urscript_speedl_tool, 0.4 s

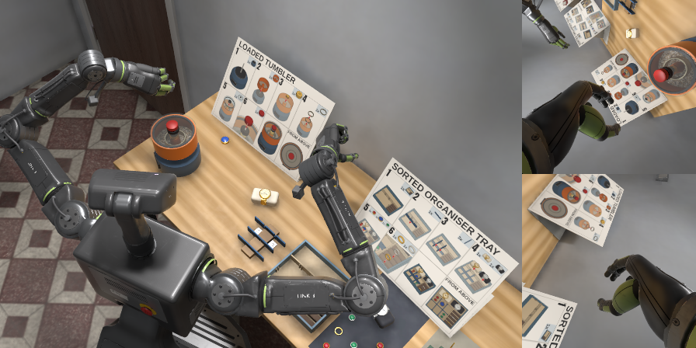R 217 1164 905, 77 54 34, -40 0 91, 46, tips 15 16 124, 24 77 125, 6 77 126, -10 40 66, -21 39 60. L -301 1169 1157, 31 57 76, -85 -20 49, 42, tips 15 -18 124, 24 -75 126, 6 -75 125, -10 -41 66, -21 -39 59. Base. Camera 1522, -1 82 58, 100 1 0

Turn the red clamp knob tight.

speedl(in_tool([0.000, 0.000, 0.000, 0.00, 0.00, 0.00]), a=5) # right
rq_move(134) # right
set_thumb([0.000, 0.000, 0.000]) # right
set_index([0.000, 0.000, 0.000]) # right
set_middle([0.000, 0.000, 0.000]) # right
set_ring([0.000, 0.000, 0.000]) # right
set_little([0.000, 0.000, 0.000]) # right
speedl(in_tool([-0.013, 0.008, -0.001, -0.01, -0.05, 0.01]), a=5) # left
rq_move(143) # left
set_thumb([0.000, 0.000, 0.000]) # left
set_index([0.000, 0.000, 0.000]) # left
set_middle([0.000, 0.000, 0.000]) # left
set_ring([0.000, 0.000, 0.000]) # left
set_little([0.000, 0.000, 0.000]) # left
set_base([0.000, 0.000, 0.000])
